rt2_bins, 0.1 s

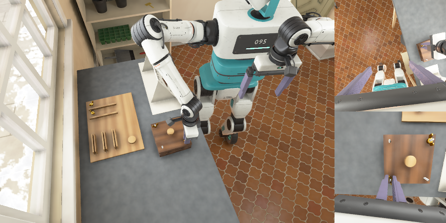R 397 -314 887, 1 -1 -100, -100 -7 -1, 13. L 369 -56 1165, 0 0 -100, 0 -100 0, 128. Base. Camera 832 -431 1769, -56 4 -83, 8 100 -1

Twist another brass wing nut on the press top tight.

0 128 128 128 128 128 128 175 128 128 128 128 128 128 0 128 128 128
